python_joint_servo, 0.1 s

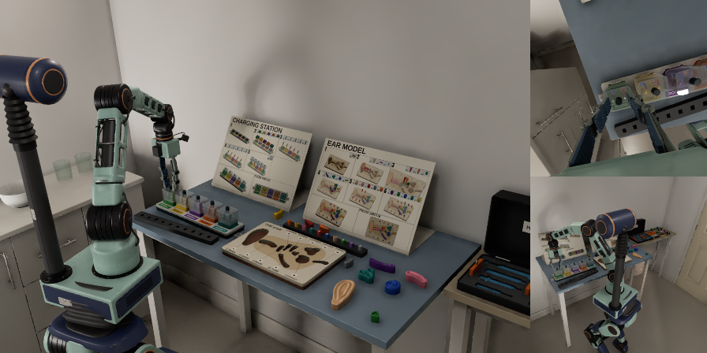R joints -24 27 -9 92 5 61 29, 523 152 98, 0 0 -100, -27 -96 0, 48. Torso joints 289. Base. Camera -1003 -1048 935, 81 42 -40, 44 -90 -5
arm.servo_j([-0.420, 0.477, -0.163, 1.608, 0.088, 1.064, 0.509])
arm.gripper.move(0.048)
torso.move(0.289)
base.move(0.000, 0.000, 0.000)

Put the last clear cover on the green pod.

arm.servo_j([-0.420, 0.476, -0.163, 1.603, 0.087, 1.073, 0.509])
